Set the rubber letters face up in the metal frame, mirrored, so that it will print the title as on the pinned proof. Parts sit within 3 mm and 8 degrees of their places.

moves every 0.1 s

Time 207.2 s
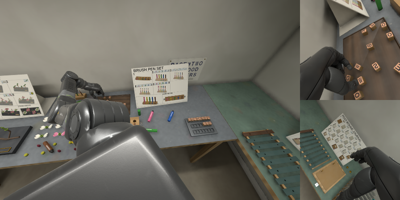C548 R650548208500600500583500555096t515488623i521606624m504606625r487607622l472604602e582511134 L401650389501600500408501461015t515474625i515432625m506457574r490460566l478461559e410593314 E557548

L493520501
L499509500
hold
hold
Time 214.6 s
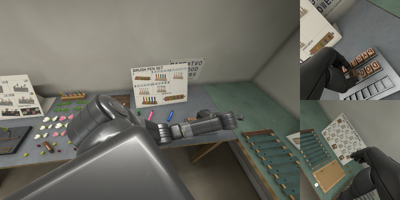C548 R650548208500600500583500555096t515488623i521606624m504606625r487607622l472604602e580511135 L584652339499600500512500401005t515467624i515438625m507455563r490458556l478458551e510621303 E557548

hold
L499502499501499500500
L499504499502498500500
L499507499
L498508500
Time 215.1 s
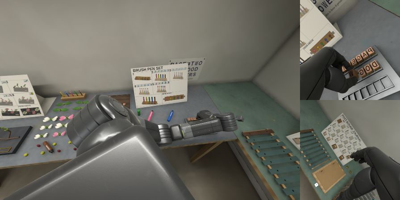C548 R650548208500600500583500555096t515488623i521606624m504606625r487607622l472604602e580511135 L584654339499600502514502401005t515467624i515438625m507455563r490458556l478458551e510621303 E557548

L498507500
hold
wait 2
L499500500
L500501500
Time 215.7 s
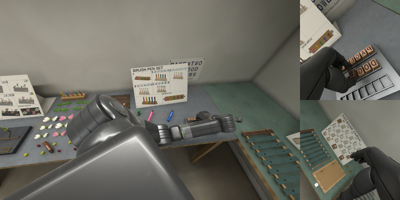C548 R650548208500600500583500555096t515488623i521606624m504606625r487607622l472604602e580511135 L583656339499600502514502401005t515467624i515438625m507455563r490458556l478458551e509622302 E557548

L500502500
L499504500
L499505500
L499506501
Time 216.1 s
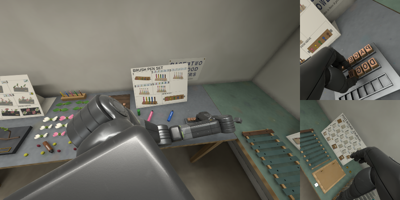C548 R650548208500600500583500555096t515488623i521606624m504606625r487607622l472604602e580511135 L583657339499600502514502401005t515467624i515438625m507455563r490458556l478458551e509622302 E557548

L499505501
hold
hold
L499499501
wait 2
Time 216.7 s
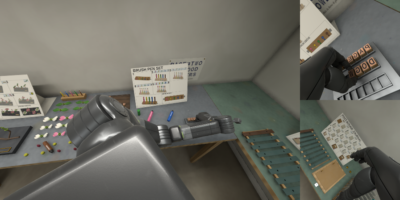C548 R650548208500600500583500555096t515488623i521606624m504606625r487607622l472604602e580511135 L584659339499600502514502401005t515467624i515438625m507455563r490458556l478458551e509622302 E557548

hold
L499501500t504473489i505526489r500499500
Lt502489497i502510497
L499501500500501500500t500501500i500499500r500501500
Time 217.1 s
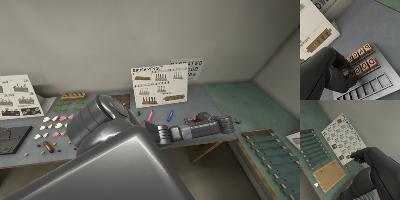C548 R650548208500600500583500555096t515488623i521606624m504606625r487607622l472604602e580511135 L584659339499600502514502401006t515467624i515438626m507455563r490457556l478458551e509622302 E557548

Lt500501500i500499500r500501500
L499501500500501500500t500502500i500499500
L499500500t500502500i500499500
L499499500500501500500t500506500i500496500m500500501r500500501l500500501
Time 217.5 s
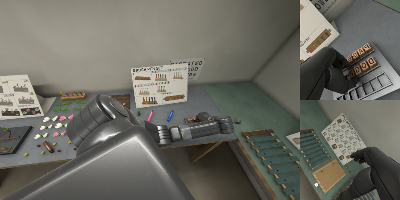C548 R650548208500600500583500555096t515488623i521606624m504606625r487607622l472604602e580511135 L584659339499600502513502401010t515470624i515435626m507455563r490458556l478458551e509622302 E557548

L499497501t500506500i500495499m500502504r500500503l501503503
L499488501500502499500m500501507r500501503l500501504
L498476501500503499500t500501500i500499500m500501507r500501507l501502504
L495458503500510500500m500500506r500501505l501500505
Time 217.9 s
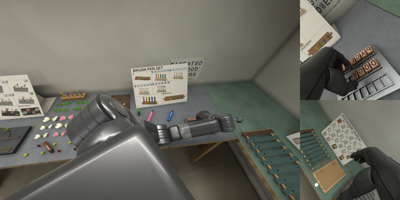C548 R650548208500600500583500555096t515488623i521606624m504606625r487607622l472604602e580511135 L583653339500600502509502400016t515475624i515431625m507457571r490459562l478461555e508622302 E557548

L491445506500518500500i500501500m500500502r500500504
L480439514500524500500m500500502r500500502l500500503e481497531
L469443522499526500500m500500502r500500502e472497538
L456457531499525500500e458498540
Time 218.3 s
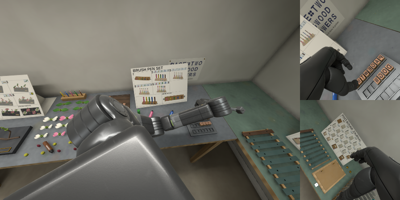C548 R650548208500600500583500555096t515488623i521606624m504606625r487607622l472604602e580511135 L575631345501600502478502402015t515475624i515432625m507457574r490460565l478461559e501621313 E557548

L447473536499525500500
L442487540500524501500
L439495542500523501500
L439499542499522500500
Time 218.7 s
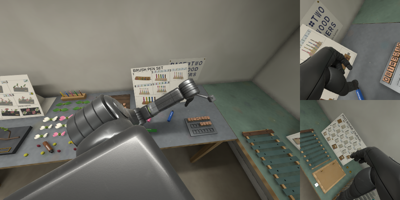C548 R650548208500600500583500555096t515488623i521606624m504606625r487607622l472604602e581511134 L556627358500600502452501412016t515475624i515432625m507457574r490459566l478461559e478621325 E557548

L438500540499521500500
L438499537499520500500
L436500532500519500500
L433499528500518500500
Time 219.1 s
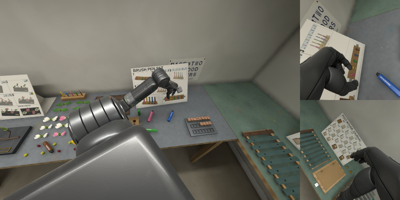C548 R650548208500600500583500555096t515488623i521606624m504606625r487607622l472604602e581512134 L529627373501600501428501431016t515475624i515432625m507457574r490459566l478461559e450615329 E557548

L431499522500518500500e440483486
L430499516499517500500e449487479
L430500510499516500500e457490474
L428500503500515501500e461492470
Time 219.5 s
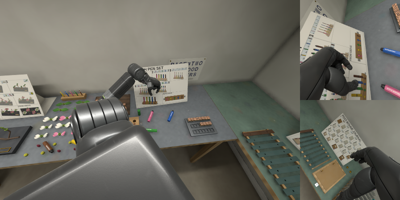C548 R650547208500600500583500555096t515488623i521606624m504606625r487607622l472604602e581512134 L502626379501600500414501449016t515475624i515432625m507457574r490459566l478461559e430609321 E557548

L429500497500515501500e467494468
L429500491500514501500
L431500487499513501500
L431501482499512501500
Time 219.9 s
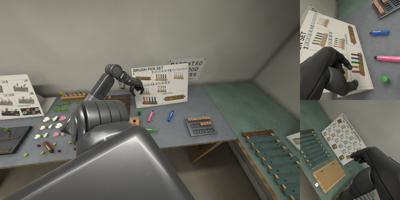C548 R650547208500600500583500555096t515488623i521606624m504606625r487607622l472604602e581511134 L474626375501600501406501465016t515475624i515432625m507457574r490459566l478461559e418607309 E557548

L431501480499512501500
L432503479499511501500
L433508479499510501500
L438521480499509501500
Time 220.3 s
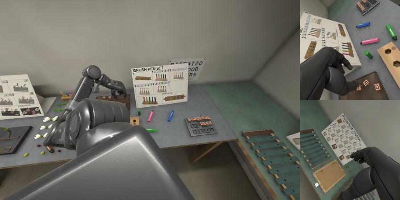C548 R650547208500600500583500555096t515488623i521606624m504606625r487607622l472604602e582511134 L448628367501600501402501479016t515475624i515432625m507457574r490459566l478461559e411604296 E557548

L445535483499508501500
L459550487498507501500
L473556491499506501500
L488550495499505501500
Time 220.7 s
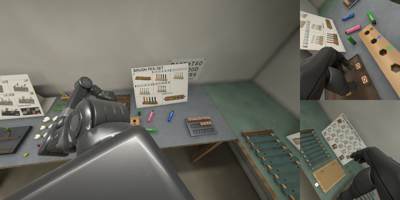C548 R650547208500600500583500555096t515488623i521606624m504606625r487607622l472604602e582511135 L434644363501600500401501487016t515475624i515432625m507457574r490459566l478461559e410605288 E557548

L496536498
L500519500500502501500
hold
hold
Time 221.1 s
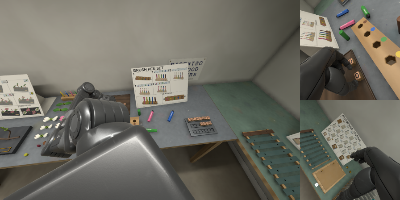C548 R650547208500600500583500555096t515488623i521606624m504606625r487607622l472604602e582511135 L432654362500600500400500490016t515475624i515432625m507457574r490459566l478461559e412607288 E557548

hold
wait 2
L503499500
hold
hold
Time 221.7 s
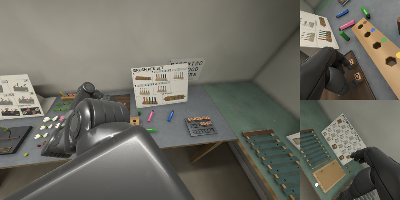C548 R650547208500600500583500555096t515488623i521606624m504606625r487607622l472604602e582511135 L433653362500600500400500490016t515475624i515432625m507457574r490459566l478461559e412607288 E557548

hold
L501505500
L501511500
L500516500
L500516500
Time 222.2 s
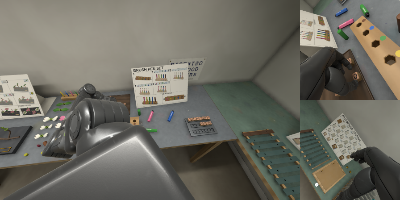C548 R650547208500600500583500555096t515488623i521606624m504606625r487607622l472604602e582511135 L433657362500600500400500490016t515475624i515432625m507457574r490459566l478461559e413608288 E557548

L501513500
L501509500
L501504501
hold
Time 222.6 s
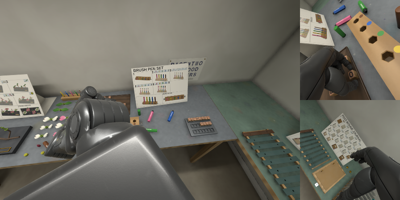C548 R650547208500600500583500555096t515488623i521606624m504606625r487607622l472604602e582511135 L433661362500600500400500490016t515475624i515432625m507457574r490459566l478461559e414609288 E557548

hold
hold
L501499500500501500500t500495500i499504500
hold
Li500504500
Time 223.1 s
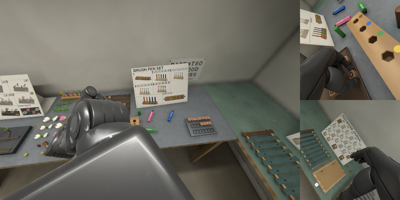C548 R650547208500600500583500555096t515488623i521606624m504606625r487607622l472604602e582511135 L433661362500600500400500491010t515471624i515435625m507457574r490459566l478461559e414609288 E557548

L500500501t500496500i500504500
L500500501500501500500t500496500i500504500
L501498501t500496500i500500501
L501488500500500500500t501490497i502511497m500499499r500500499
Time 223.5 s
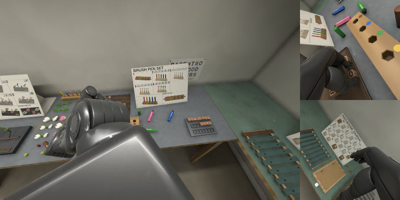C548 R650547208500600500583500555096t515488623i521606624m504606625r487607622l472604602e582511135 L433661362500600500400500492007t515468625i515435626m507457574r490459566l478461559e414609288 E557548

L503475500t502478491i504524490m500500497r500500497l501500498
L514460500500501500500t503469486i506533484m500500497
L529453500500504500500i506531485m500500497r500500497l501499497
L549460499500507500500t504469486i506531485m500500497r500500497
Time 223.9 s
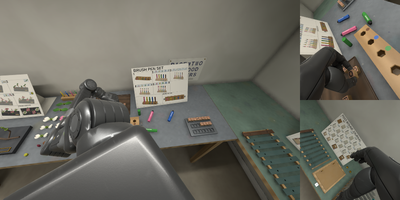C548 R650547208500600500583500555096t515488623i521606624m504606625r487607622l472604602e582511135 L440646362500600501400500495004t515467624i516438625m507456570r490459562l479460556e411606289 E557548

L564474498500509500500m500500497l501500498
L573488498499511500500m500500497r500500497l500500498
L574495498499512500500
L576499498500513499500m500500497r500499497l500500498e520511532
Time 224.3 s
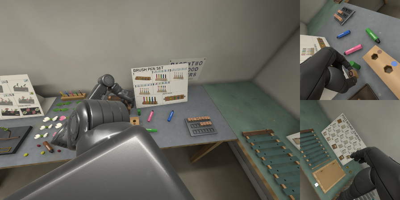C548 R650548208500600500583500555096t515488623i521606624m504606625r487607622l472604602e582511135 L467641361499600500400499510004t515466624i516438625m507456567r490459559l479460554e414608297 E557548

L575500497500514499500e524510534
L575499496500516499500m500500497r500499498l500499498e527508539
L575499494500517500500
L575500492501518499500
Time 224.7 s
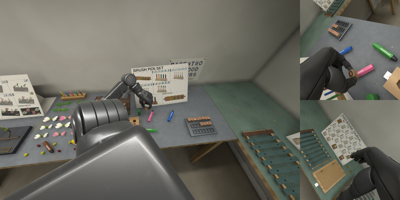C548 R650547208500600500583500555096t515488623i521606624m504606625r487607622l472604602e581511134 L492641359499600500404499528004t515466624i516438625m507456564r490459557l478459552e424611312 E557548

L574500490500519499500m500499499r499499499l500499499
L574500488500521499500
L574500487500522499500e556504537
L574499485500523499500e565506531
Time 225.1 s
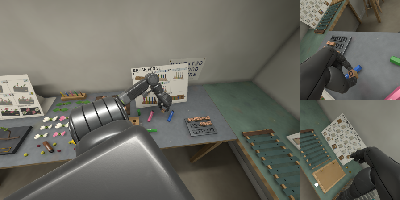C548 R650547208500600500583500555096t515488623i521606624m504606625r487607622l472604602e581511134 L524641354500600500417499556005t515466624i516438625m507455563r490458556l478458551e441612328 E557548

L574499483500524499500e571505524
L572499481500526499500e575501519
L573500479500527499500
L571501478500528499500
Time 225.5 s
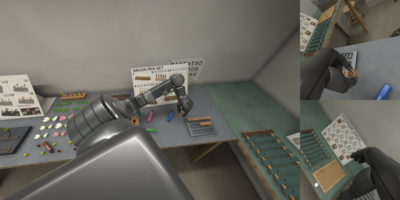C548 R650548208500600500583500555096t515488623i521606624m504606625r487607622l472604602e581511134 L552642346500600500441500581005t515466624i516438625m507455563r490458556l478458551e470612336 E557548

L570503478501529499500
L565510480500530499500
L558518482500528499500
L539524487500523499500
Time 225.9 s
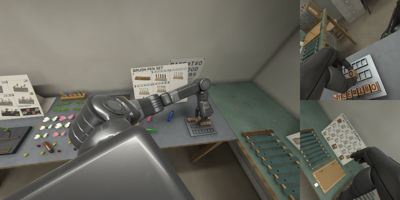C548 R650548208500600500583500555096t515488623i521606624m504606625r487607622l472604602e580511134 L576647339500600500476500597005t515466624i516438625m507455563r490458556l478458551e501605335 E557548

L521524493501517499500
L506516499500509499500t506469486r500499500
L500506500
L498500501500500499500
